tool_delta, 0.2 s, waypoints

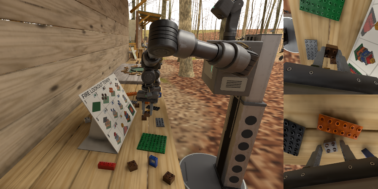R 103 458 1129, 0 100 0, -21 0 98, 50. L 36 387 778, 0 100 1, -98 0 20, 31. Base. Camera 1237, 0 34 94, 100 -1 0

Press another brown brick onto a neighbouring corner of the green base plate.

R500501500500500499460 L500500500500500500469
